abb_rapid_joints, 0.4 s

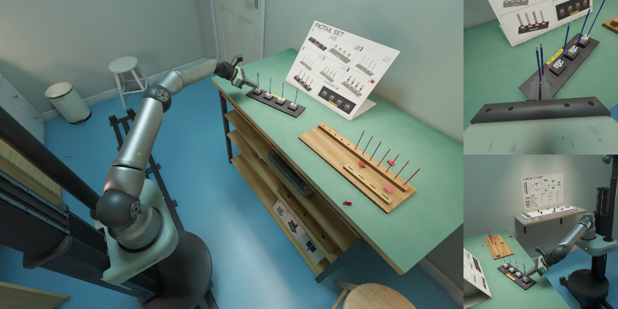R joints -53 68 -41 44 -16 50 76, 760 371 62, 74 -34 -58, -42 -91 0, 2. Torso joints 377. Base. Camera 224 -435 697, 26 58 -77, 87 -49 -8
MoveAbsJ [-52.6,68.4,-40.6,43.5,-16.1,50.3,76.2], vmax, fine, tool0;
g_MoveTo 2.0;
Set_torso [377.3];
Set_base [0.0,0.0,0.0];

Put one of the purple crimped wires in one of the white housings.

MoveAbsJ [-52.6,68.6,-40.7,43.6,-16.1,50.1,76.3], vmax, fine, tool0;
g_MoveTo 17.0;
